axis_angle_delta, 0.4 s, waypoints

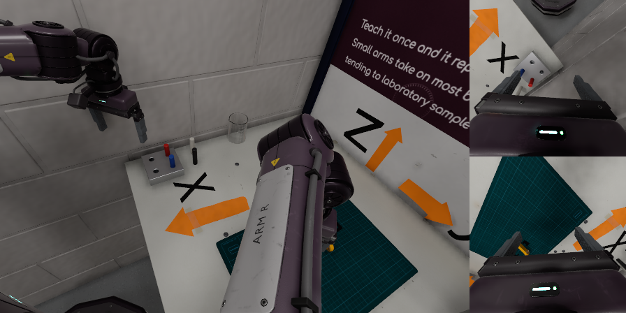R 388 -476 922, 0 0 -100, 0 100 0, 110. L 511 -9 968, 0 0 -100, 0 100 0, 110. Camera 149 -392 1378, 68 14 -72, 29 -95 9

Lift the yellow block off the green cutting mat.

right position: 0.0 0.0 -3.5; rotation: -0.61 -0.79 -0.03 0.1
left position: 0.0 0.1 -3.5; rotation: 0.05 -0.92 0.39 0.1
